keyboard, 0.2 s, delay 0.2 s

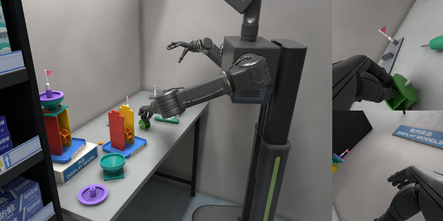R 50 318 1487, -71 65 -29, -60 -76 -24, 81, tips 13 -10 103, 18 89 104, 3 90 105, -11 90 102, -24 88 86. L -105 622 1284, -30 95 9, 63 27 -73, 0, tips 12 -33 105, 21 -45 106, 6 -45 106, -9 -34 56, -18 -33 50. Base. Camera 675, 0 40 92, 100 -1 0

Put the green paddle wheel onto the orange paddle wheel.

L> r9 thumb 0 -5 -1 index 0 2 0 middle 0 3 -1 ring 0 0 -1
